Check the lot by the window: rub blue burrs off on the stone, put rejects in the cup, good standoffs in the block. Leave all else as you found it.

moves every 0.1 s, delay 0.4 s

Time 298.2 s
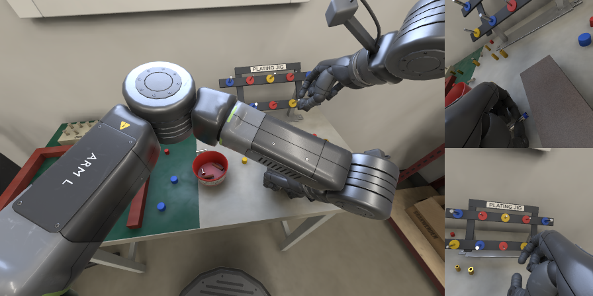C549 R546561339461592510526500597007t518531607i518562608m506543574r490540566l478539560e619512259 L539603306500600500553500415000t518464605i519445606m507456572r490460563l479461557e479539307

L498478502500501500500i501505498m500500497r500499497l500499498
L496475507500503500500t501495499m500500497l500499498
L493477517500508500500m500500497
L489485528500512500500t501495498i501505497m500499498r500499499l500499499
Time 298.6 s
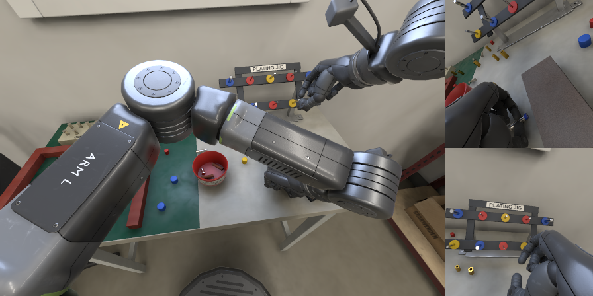C549 R546561339461592510526500597007t518531607i518562608m506543574r490540566l478539560e619512259 L539602306500600500553500415000t517463605i519446607m507456568r490460560l479461554e479538307

L486497540500516499500
L484509546500519499500e461501511
L485516542500518500500r499499499l500499499
L488516532501514500500
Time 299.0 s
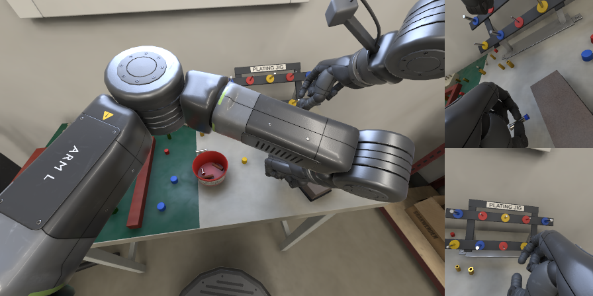C549 R546561339461592510526500597007t518531607i518562608m506543574r490540566l478539560e619512259 L538593309500600500548500412000t517463606i519446608m507456564r490459557l479460552e475534308

L493514518501508500500
L497511507
L499506501
hold
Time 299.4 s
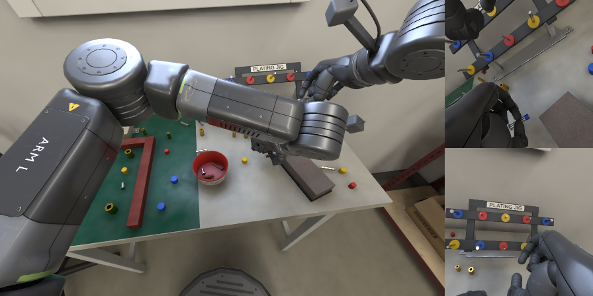C549 R546561339461592510526500597007t518531607i518562608m506543574r490540566l478539560e619511259 L532595326500600499526499403000t517463606i519446608m507455563r490458556l478459551e461533311

hold
hold
R501498499 L499501499
R503496499 L499503499t501496499r500499500
